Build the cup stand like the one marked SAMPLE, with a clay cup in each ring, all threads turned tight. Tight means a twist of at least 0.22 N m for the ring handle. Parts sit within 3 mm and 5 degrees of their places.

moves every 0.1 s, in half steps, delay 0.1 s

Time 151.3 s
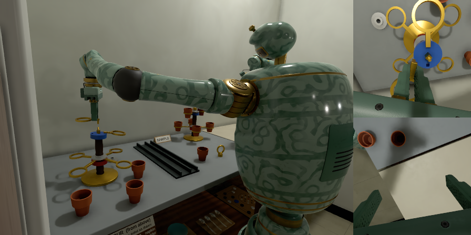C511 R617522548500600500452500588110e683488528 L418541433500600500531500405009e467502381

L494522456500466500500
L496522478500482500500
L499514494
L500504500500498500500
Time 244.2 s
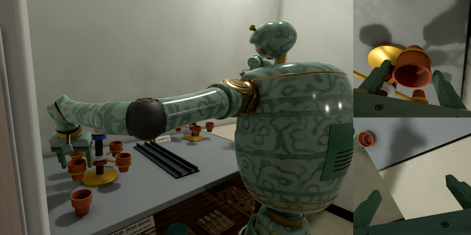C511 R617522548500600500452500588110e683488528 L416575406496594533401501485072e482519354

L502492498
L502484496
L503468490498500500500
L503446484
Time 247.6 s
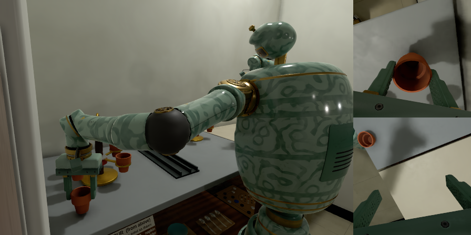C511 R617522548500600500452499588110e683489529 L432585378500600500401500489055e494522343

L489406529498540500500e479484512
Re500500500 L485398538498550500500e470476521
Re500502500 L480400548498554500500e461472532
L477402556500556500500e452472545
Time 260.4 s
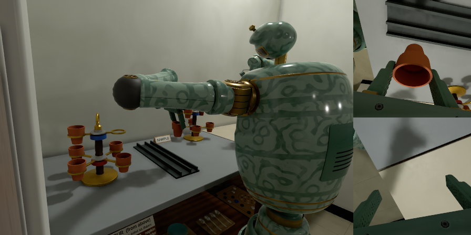C511 R617522548500600500452499588110e683488528 L498548460529594520443500582057e468507379

L394466462498480502500
L394466462500480502500
L394468462500480500500
L392468460500482500500
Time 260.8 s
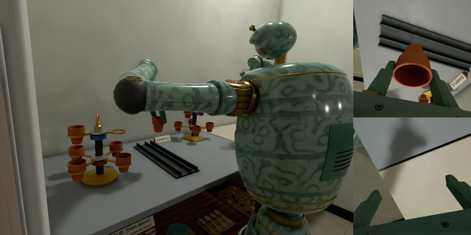C511 R617522548500600500452499588110e683488528 L477541452526594524432500574057e471507370

L392468460498482502500
L394468462498482502500
L394470462500484502500
L402482465500486500500
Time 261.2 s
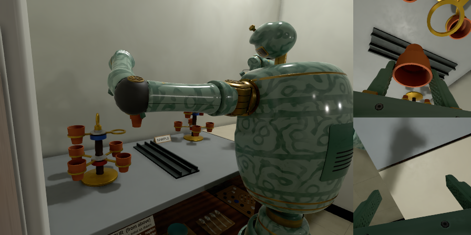C511 R617522548500600500452499588110e683488528 L455535444523594526424500565057e472507368

L417496470500488500500
L446512479498492502500
L473520488498494502500
L492514497
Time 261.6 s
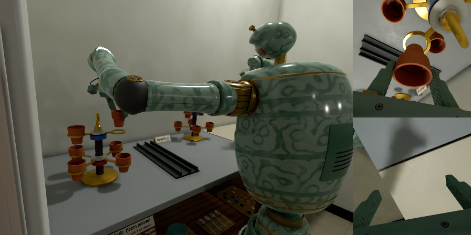C511 R617522548500600500452499588110e683488528 L443536440521594527420500560057e471507369

hold
L500500500
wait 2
L500508500504500500500
L502516502
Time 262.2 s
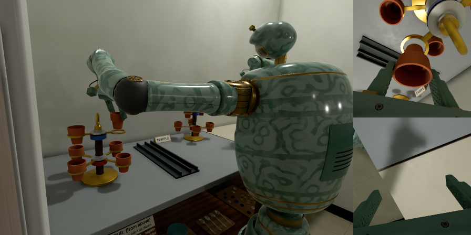C511 R617522548500600500452499588110e683488528 L442537440520594527420500560057e472507369

L502524502504500500500
L502530502
L500534500
L500532500
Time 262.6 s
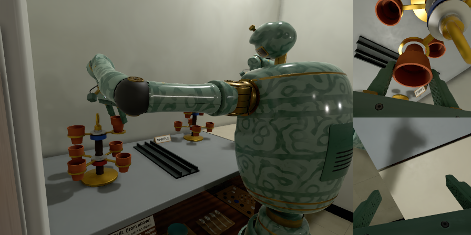C511 R617522548500600500452499588110e683488528 L443542440521593529420499559057e472508367

L500528500
L500522502
L500512502
L500504500
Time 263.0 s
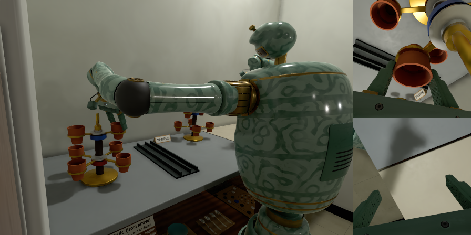C511 R617522548500600500452499588110e683488528 L442549441521593530420499559057e473508366

hold
hold
L500502500500500500515
hold
hold
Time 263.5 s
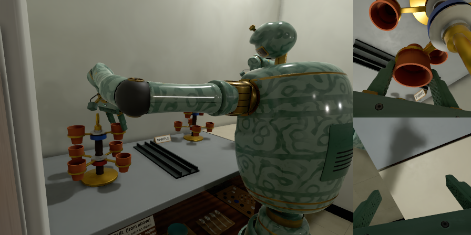C511 R617522548500600500452499588110e683488528 L442549440521593529420499559068e473508367

hold
L500492498
L498482496
L497462488498500502500
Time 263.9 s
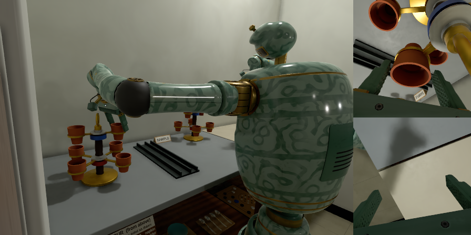C511 R617522548500600500452499588110e683488528 L442548440521593530420499559072e473508367

L496442478496496502500
L510442457491490507500
L534464429481480512500
L552490407473472517500
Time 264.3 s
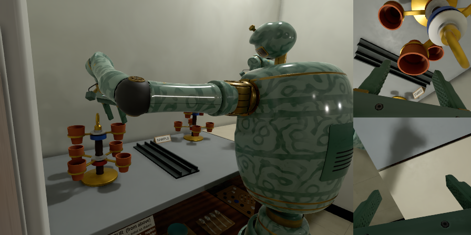C511 R617522548500600500452500588110e683488528 L442539436518595527418499557072e474507365

L561504400469468517500
L565510400465468515500e554492435
L567514399463466511500e555482443
L567514397461466510500e563458442
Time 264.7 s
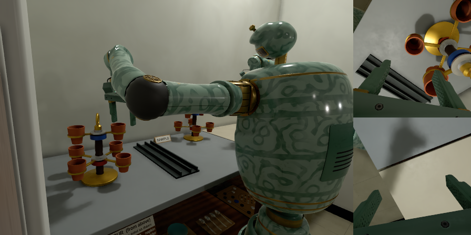C511 R617522548500600500452500588110e683488528 L454539417502600509408498539072e484507351

L569512397461466508500e570428449
L571510397460466506500
L573510399462466504500
L569510403464470501500e570440473
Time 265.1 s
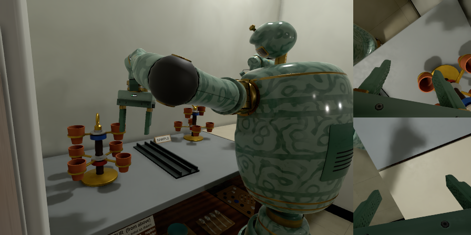C511 R617522548500600500452499588110e683488528 L469541393496598479401499513072e502492338

L562508414470474499500e564454480
L550506431478480498500e551468487
L536504452486488497500
L520502474492494497500
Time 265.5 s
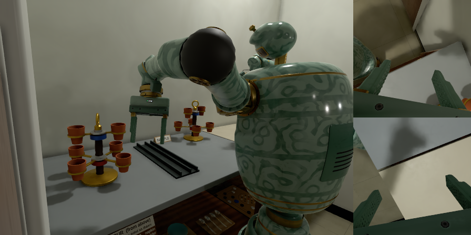C511 R617522548500600500452500588110e683488528 L481543377501592461400499496072e513485334

L509500489496496498500
hold
hold
hold
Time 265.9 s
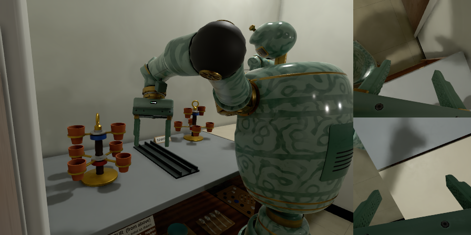C511 R617522548500600500452499588110e683488528 L483543375503591458400500494072e514484334

L495498509
L486496521
L472494543
L461492560502498500500
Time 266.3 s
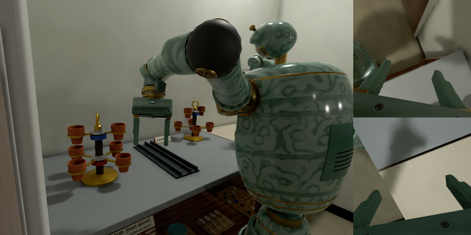C511 R617522548500600500452499588110e683488528 L481542378503591458400500494072e508482338

L453488579504496500500
L446486587506496499506
L444486594
L443486596504498502500e425496577
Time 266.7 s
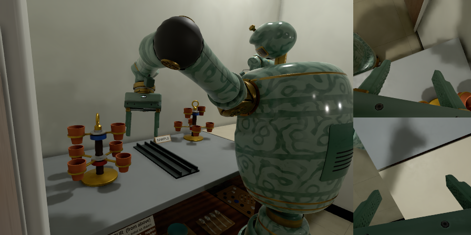C511 R617522548500600501452499588110e683488528 L470540395504592460400501492078e491479352

L440486594504496502500e435492582
L440486594506496501500e443494584
L440486594506496501500
L440484594506496501500
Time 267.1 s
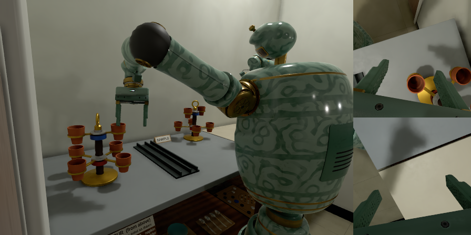C511 R617522548500600501452499588110e683488528 L458537414505592462401500489078e478478370

L440486592
L442488592504498502500
L449502583506498501500
L456516566e483506572
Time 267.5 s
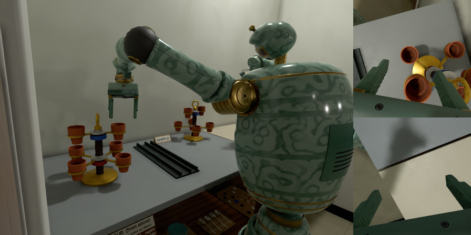C511 R617522548500600501452499588110e683488528 L447534431506593464401501487078e474475385

L471524537e486516539
L489522511502500502500
L498512498
hold
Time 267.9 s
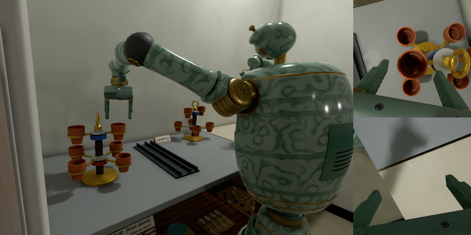C511 R617522548500600500452499588110e683488528 L441539440506594465401501486078e471477395

hold
hold
L501504494
L503510490
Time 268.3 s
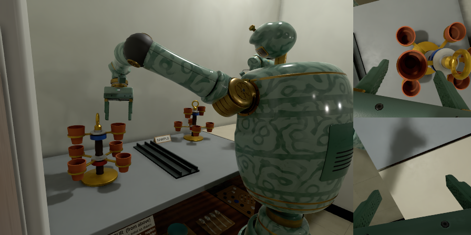C511 R617522548500600500452500588110e683488528 L441539440505594466401500486078e471477394

L503518490
L501522492
L501524492
L501524494
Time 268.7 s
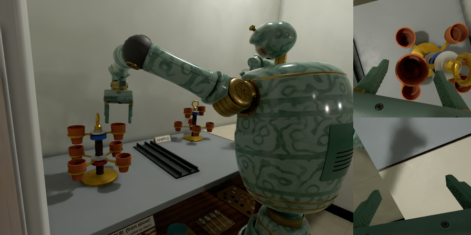C511 R617522548500600500452499588110e683488528 L442543438505594466401500486078e470479393

L501522494
L499518494
hold
hold
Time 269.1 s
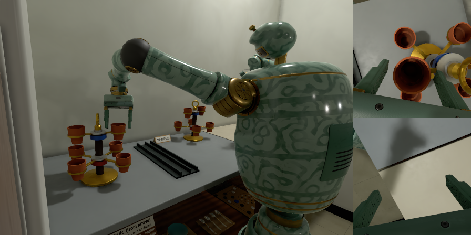C511 R617522548500600500452500588110e683488528 L442548437505594466401500486078e470482391

L502498500
L502500500500500500471
hold
hold
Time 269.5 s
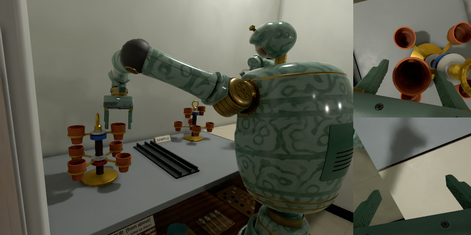C511 R617522548500600500452499588110e683488528 L442548437505594466401500486059e470482391

hold
L500498500
L500496502
hold
L500500502
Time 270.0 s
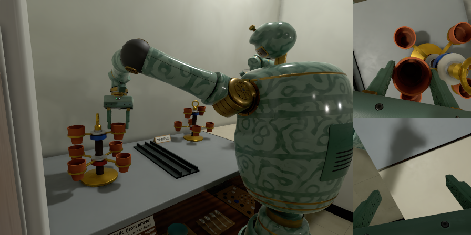C511 R617522548500600500452500588110e683488528 L442548437505594466401500486057e470482392

hold
hold
hold
L500500500500500500515
hold
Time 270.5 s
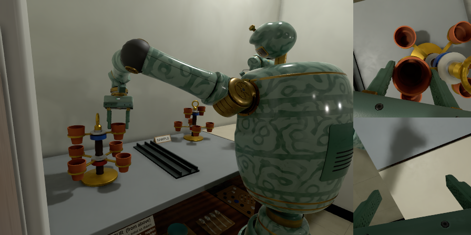C511 R617522548500600500452499588110e683488528 L442548437505594466401500486060e470482392

hold
hold
L500492500
L500484502
L501466506
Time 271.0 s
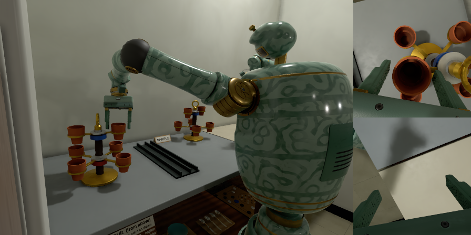C511 R617522548500600500452500588110e683488528 L441547438505594466401500486072e470481393

L501446510
L513444493e511478489
L534460455498500500500
L551480421
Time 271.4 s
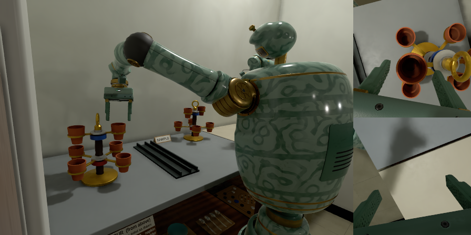C511 R617522548500600500452500588110e683488528 L443538437505594466401500486072e472477389

L558496408496500500500
L560508410
L560512412494500499500e538500416
L560512410494500499500e551480423
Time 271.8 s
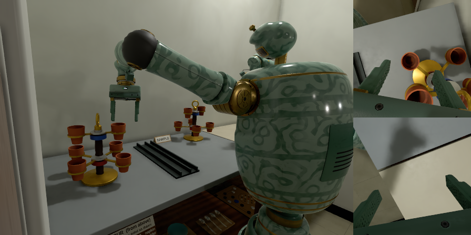C511 R617522548500600500452500588110e683488528 L453537421504593465401499486072e476480373

L560510406494500499500e561474426
L560510406494500499500e568478427
L560510406494500499500e574480431
L560510408494500499500e578484434
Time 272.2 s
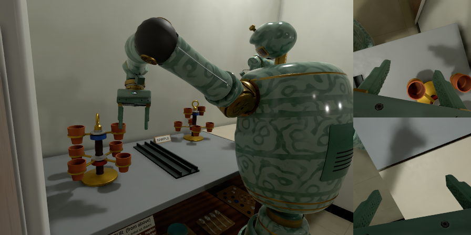C511 R617522548500600500452500588110e683488528 L467540401505592462401499486072e492475354

L560510408e584488436
L554510415496500498500e585496442
L549508423e580506448
L539506442496500498500e561514460
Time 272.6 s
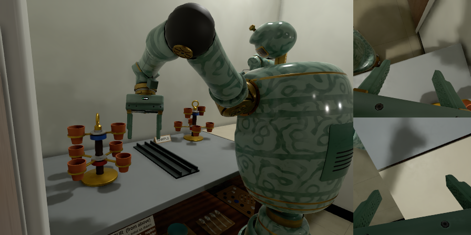C511 R617522548500600500452499588110e683488528 L477541385505591460401499486072e505474343

L527504461
L514502479
L505500489
hold
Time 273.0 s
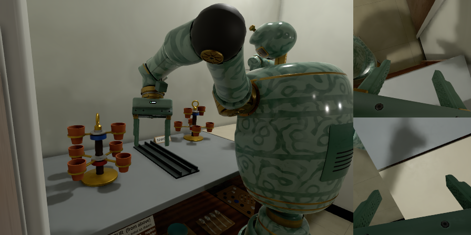C511 R617522548500600500452500588110e683488528 L483543376506591459401500486072e515477337

hold
hold
hold
hold
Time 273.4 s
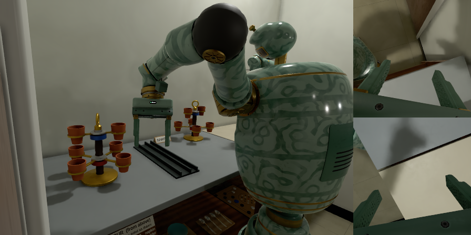C511 R617522548500600500452499588110e683488528 L483543375506591458401500486072e515476337

hold
hold
hold
hold
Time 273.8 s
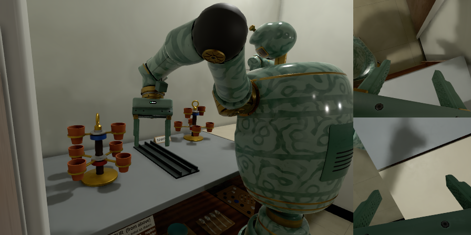C511 R617522548500600500452499588110e683488528 L483543375506591458401500486072e515476337

done
